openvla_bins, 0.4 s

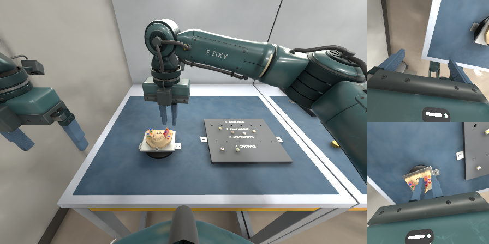R -41 -5 409, -1 78 63, 99 8 -9, 18. L -276 47 296, 0 77 64, 100 0 0, 110. Base. Head 0 40. Camera 350, 0 -77 -64

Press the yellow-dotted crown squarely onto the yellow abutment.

184 115 139 129 99 104 41 128 128 128 128 128 128 255 128 128 128 128 128
